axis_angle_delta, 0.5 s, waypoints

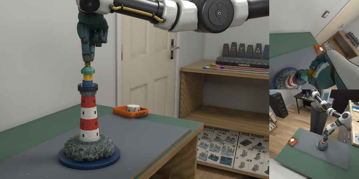R 625 -299 1149, 0 -1 -100, -26 -97 0, 17, tips 16 30 124, 24 61 126, 6 61 125, -10 43 56, -22 42 50. Base. Camera 764 613 1268, -28 -93 -22, -96 29 1

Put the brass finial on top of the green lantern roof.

position: 0.1 0.2 0.1; rotation: 0.02 0.00 1.00 27.0; gripper: 2.6; thumb: -0.1 -0.6 0.0; index: 0.0 0.5 0.0; middle: 0.0 0.6 0.0; ring: 0.0 0.1 -0.1; little: 0.0 0.0 0.0
base: 0.0 0.0 0.0
